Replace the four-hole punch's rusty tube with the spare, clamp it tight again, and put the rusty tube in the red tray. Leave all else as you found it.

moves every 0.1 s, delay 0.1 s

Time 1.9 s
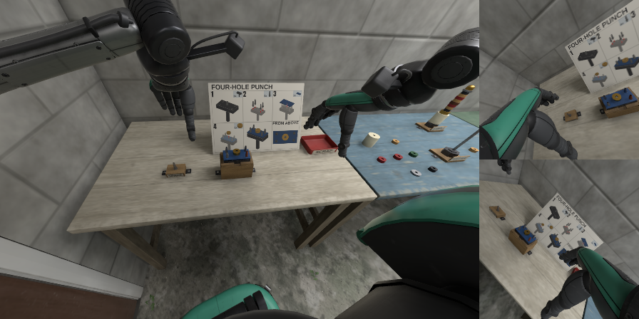C545 R558558327500600499462501592096t515488623i521606624m504606625r487607622l472604602e615494237 L473554333500600500538500407096t515512623i521394624m504394625r487393622l472396602e412524265 E477539

hold
Lm500502500
Li498500500m500519499r500511501l500502501
Li496500500m500544485r500542494l502524507
Li495500500m502554462r502563467l506554496
Lm502539457r503548448l507560468
Li498500500m502515471l504536455
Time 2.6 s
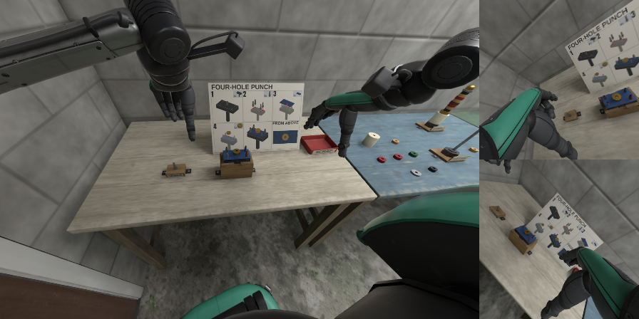C545 R558558327500600499462501592096t515488623i521606624m504606625r487607622l472604602e615494237 L473554333500600500538500407075t515512623i516395624m505449597r489452600l476440604e412524265 E477539

Lm501504488l501509466
Lm500501494l500499485
Lm500500496r500500495
Ll501499498
Ri501500500r500489501l500498501 Lr500500498
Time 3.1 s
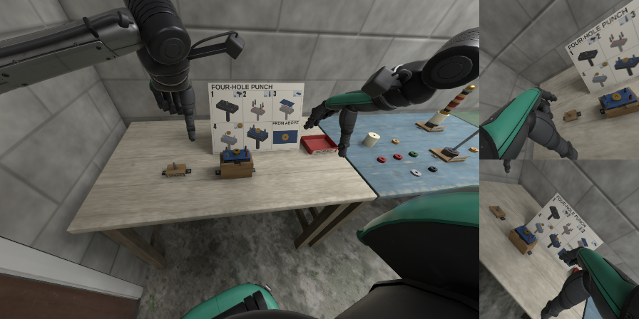C545 R558558327500600499462501592096t515488623i521606624m504606625r487607622l472604602e615494237 L473554333500600500538500407072t515512623i515394624m506456575r490460568l479461561e412524265 E477539

Ri502500500m501500500r500458494l502476507 Lr500500499l500500499
Rm502500500r502437467l506446496
Rm502500500r503452448l507440467
Ri501500500l505464455
Rl501491467
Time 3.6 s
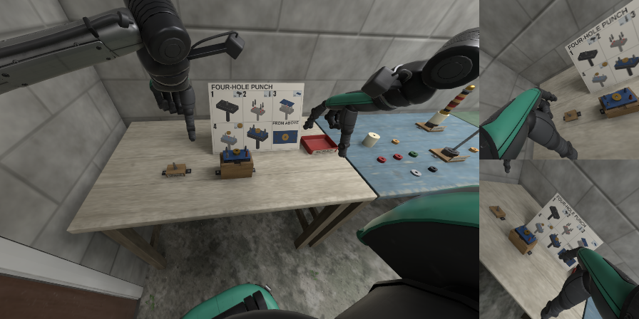C545 R558558327500600499462501592096t515488623i523606624m506606625r490540579l478540584e615494237 L473554333500600500538500407072t515512623i515394624m506456575r490460566l479461560e412524265 E477539

Rl500501486
Rr500500498l500501496
Rr500500496l500501497 B502497495
Rr500500498 B507491483
Rr500500498 B514482468
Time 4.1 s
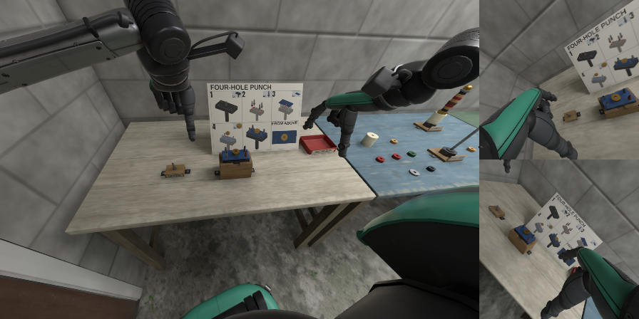C545 R558558328500600499462501592096t515488623i524605624m506606625r490540568l478539560e615494238 L473554333500600500538500407072t515512623i515394624m506456575r490460566l479461560e412524264 E477539

B520474453
B524467441
L503501503 B527462433
B528460430
B527461432
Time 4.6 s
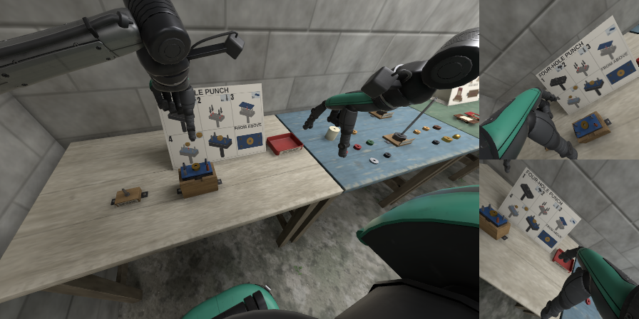C545 R558558327500600499462501592096t515488623i524605624m506606625r490540567l478539560e614494237 L473554333500600500538500407072t515512623i515394624m506456575r490460566l479461560e409524260 E477539

B525465438
B521471448
B516479461
B510487477
hold
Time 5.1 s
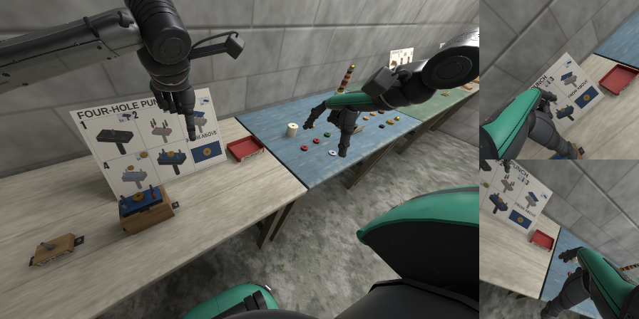C545 R557559327500600499462501592096t515488623i524605624m506606625r490540567l478539560e614494236 L473554333500600500538500407072t515512623i515394624m506456575r490460566l479461560e410524262 E477539

hold
hold
hold
hold
E501500
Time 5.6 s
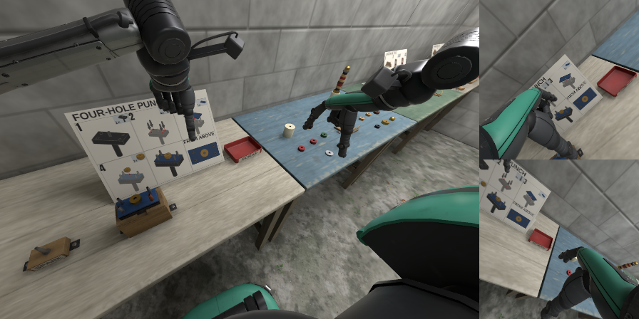C545 R558558327500600499462501592096t515488623i524605624m506606625r490540567l478539560e615494237 L473554333500600500538500407072t515512623i515394624m506456575r490460566l479461560e412524265 E477539

E516499
E544498
E575496
E593496
E590496
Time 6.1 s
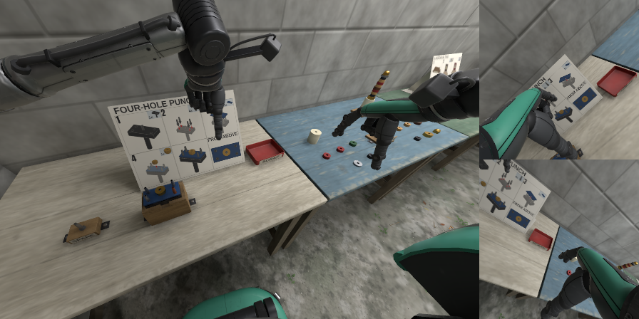C545 R576558315500600499480501598096t515488623i524605624m506606625r490540567l478539560e615494215 L494554337500600500519500402072t515512623i515394624m506456575r490460566l479461560e421524281 E488538

E565497
hold
hold
hold
hold
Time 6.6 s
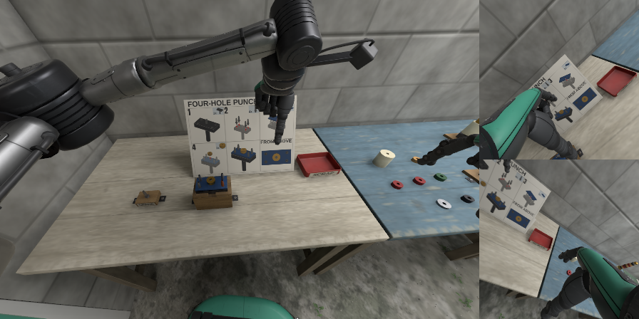C545 R597559291500600499508501600096t515488623i524605624m506606625r490540567l478539560e608495184 L525554334500600500492500400072t515512623i515394624m506456575r490460566l479461560e439525301 E504537

hold
hold
R494502504500498500500t500501500i500497501m500499500e508506505 L493504499500502500500t500499500i500501500
R487505508500497500500t500506501i500490501m500493500e515511511 L485509498500504500500t500494502i500506502
R480508513500495500500t500512501i500486501m500488500e517509518 L476514497500507500500t500489501i500511501
R476510516500494500500t500514501i500488500m500488500 L470518496500509500500t500485501i500515501
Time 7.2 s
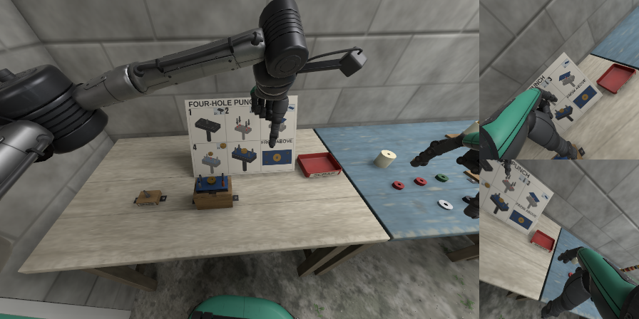C545 R594560293500600499505501600092t515492624i524597626m506602625r490540567l478539560e611497186 L521557334500600500487500401066t515509624i515398625m506456575r490460566l479461560e435526301 E505537

R473511517500494500500t500512500i500497500m500488500 L467520496500510500500i500511500
R473511516500494500500t500505500i500496500m500495500 L467520495499510500500t500490500i500511500
R474511516501493500500i500500499m501500500 L467520495499509500500t500489500i500512500
R475511516501493500500t500509500i500495500m500497500r500501498l501500499 L467520495500509500500t500489500i500511500
R475512517501493500500t500501500i500499500m500498500r500500499l501500500 L468519495500510500500t500490500i500506500
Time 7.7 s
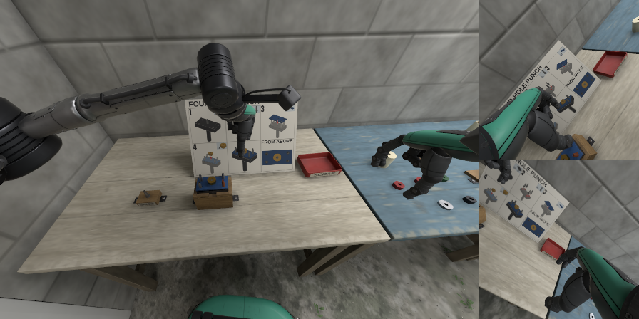C545 R580566302500600499493501600069t515505624i524589625m507590625r490540567l478539560e619500201 L504567331500600500470500405036t515489625i515420626m506456575r490460566l479461560e414534295 E505537

R474512517500493500500t500506500i500495500m500496500r500500499 L468519495499510500500t500492500i500505500e464507475
R474511517500494500500t500497500i500501500m500499500r500500501 L467520496499509500500t500491499i501513498m500500499r500500499l500500499e466505473
R475510517501494500500e504507534 L467520495500509500500t500501500i500502500r499500500l501500500e467505471
R475511516501494501500i500502500m500501500e494488533 L467520495500510500500t500495499i500505499
R473511516501493500500e488476534 L467519495500510500500t500501500i499496501r500500501l500500501
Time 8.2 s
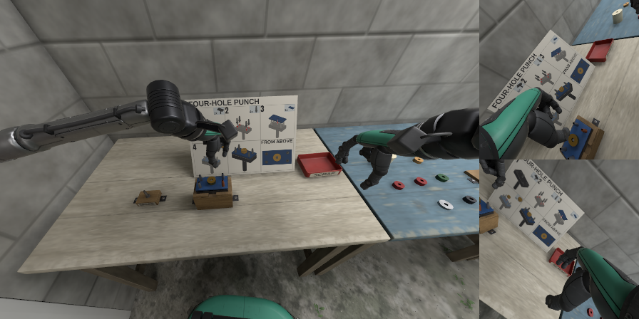C545 R567572311500600499481501598064t515507625i524587625m506587625r490540566l479539560e626510220 L486578329500600500453500411021t515479624i516430625m506456574r490460566l479461559e395538281 E505537

R473511517501493500500 L467520495500509500500
R473511517500493500500 L469520496500509500500m500500501
R473511517500493501500 L474516497499508500500
R474511516501493501500 L481511498499506500500
R475511516501493501500 L490505499
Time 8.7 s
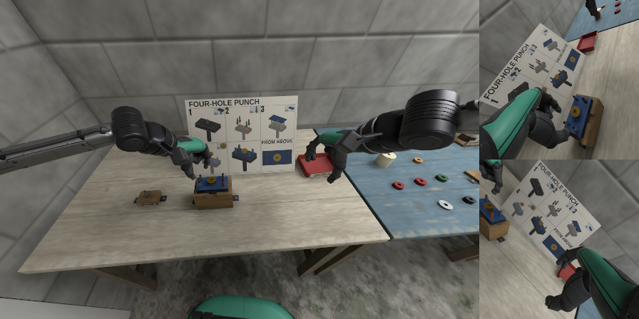C545 R553579320500600499469501595065t515507624i524587625m506587625r490540566l479539560e618498240 L471588327500600500440500420022t515479624i515428626m506456575r490460566l478461560e383539265 E505537

R475511516501493500500 L497501499
R478509514501494500500
R483507510501496501500e491503518 L500500500
R491503505500498501500e498505509
R498500501500499500500
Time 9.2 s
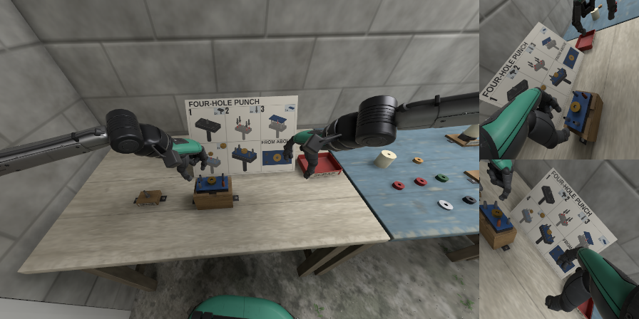C545 R542584327500600500460500592065t515507624i524587625m506587625r490540566l479539560e609496254 L469589327500600500439500421022t515479624i515428626m506456575r490460566l478461560e382539263 E505537

hold
hold
R500500500
hold
L504501500
L511502500
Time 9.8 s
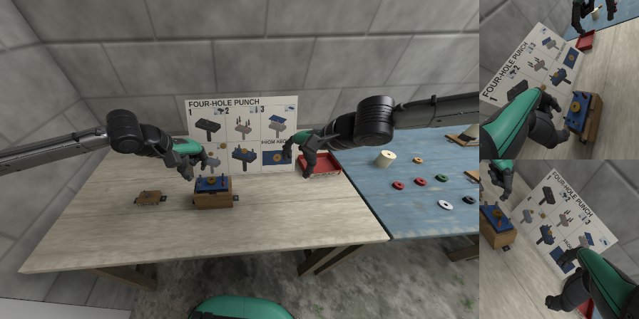C545 R542584327500600500459500591065t515507624i524587625m506587625r490540566l479539560e609496255 L469589327500600500439500421022t515479624i515428626m506456575r490460566l478461560e382539263 E505537

L518505500
R500500500 L522507500501501500500
L520510501
L512513500
L505515500
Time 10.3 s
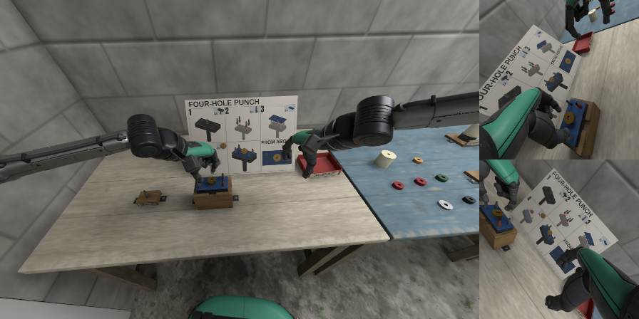C545 R542584327500600500459500591065t515507624i524587625m506587625r490540566l479539560e609496255 L478592327500600500438500422022t515479624i515428626m506456575r490460566l478461560e386542270 E505537

L501515499
L500511499
hold
hold
hold
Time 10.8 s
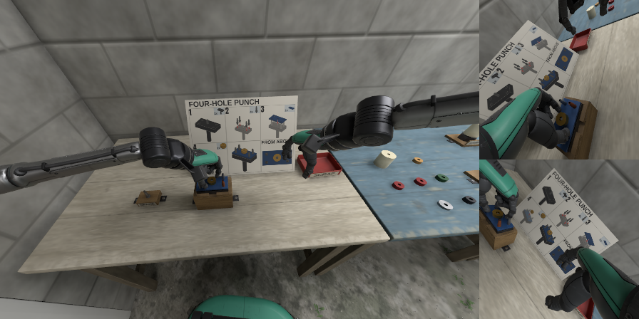C545 R542584327500600500459500591065t515507624i524587625m506587625r490540566l479539560e609496255 L479598327500600500438500422022t515479624i515428626m506456575r490460566l478461560e387545270 E505537

Lt500495500i500506499
hold
Lt500495500i500506500
Lt500496500i500504500
L500500500t500496500i500499500
Lt500497499i500505499m500500499
Lt501489497i502513497m500500497r500499498l501499498
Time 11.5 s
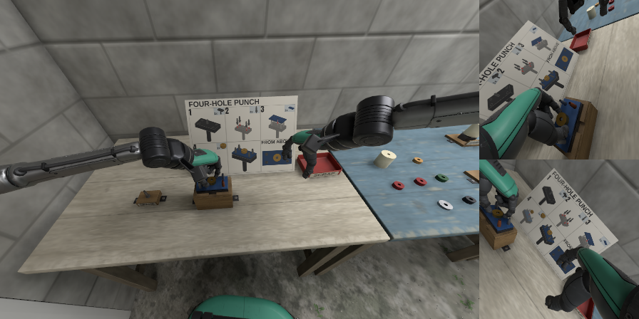C545 R542584327500600500459500591065t515507624i524587625m506587625r490540566l479539560e609496255 L479598327500600501438500422013t515473624i515433625m506456574r490460566l478461560e387545270 E505537

Lt501481494i503521493r500500497
L500500500500495500500t502479493i504522492m500500497r500500497l501500497
L500500500500486500500t502478493i504522492m500500497r500500497l500500497
L500500499500474500500i503521493m500500497r500500497
L501500499500462500500m500500497r500500497l500500498e515506518
L500500500500455500500m500500497r500500497l501499498
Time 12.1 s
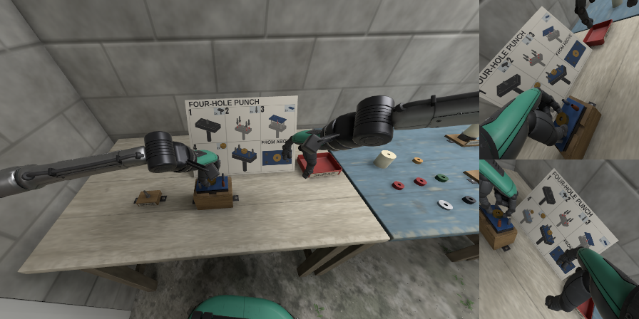C545 R542584327500600500459500591065t515507624i524587625m506587625r490540566l479539560e609496255 L479598327500600500462500408010t513471624i517435625m506456569r490460561l479460556e388546272 E505537

L500499500500453500500
L500499500500462501500t503489497i501511497r500500499
L500499500500481501500t500499500i501500500m500500502r500500501l500501501
Lt500501500i500499500m500500502
Lt501501500i500498500r500500501
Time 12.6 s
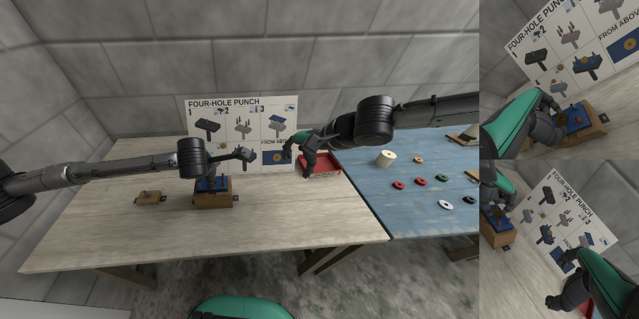C545 R542584327500600500459500591065t515507624i524587625m506587625r490540566l479539560e609496255 L479598327501600501520500402012t512473624i517435625m506456568r490460560l479460554e399551282 E505537

L500500500t501501500i500498500
Lt500502500i500497500
Lt501506500i499495500m500500502r500500502l500500502
Lt502505500m500500504r500499503l500500503
Li499497500m500500504r500499503
